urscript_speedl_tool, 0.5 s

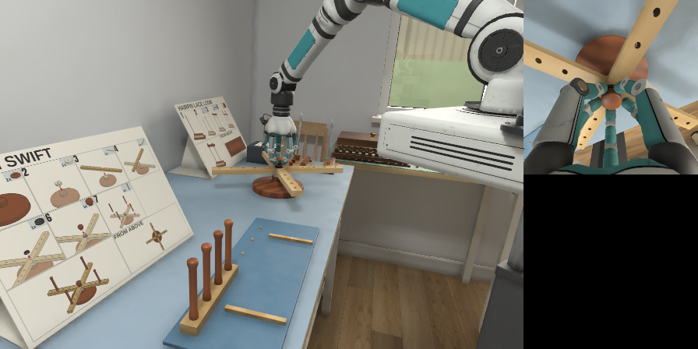R 72 315 1167, 0 100 0, 95 0 -30, 33, tips 0 -22 147, 22 -8 148, 16 21 146, -15 21 147, -22 -6 148. Camera 428, 1 31 95, 100 -4 0

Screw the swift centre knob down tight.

speedl(in_tool([-0.001, -0.001, 0.001, 0.00, 0.00, 0.63]), a=5)
rq_move(233)
set_thumb([0.000, 0.026, -0.015])
set_index([-0.036, 0.016, -0.022])
set_middle([-0.024, -0.027, -0.018])
set_ring([0.017, -0.032, -0.019])
set_little([0.035, 0.008, -0.020])
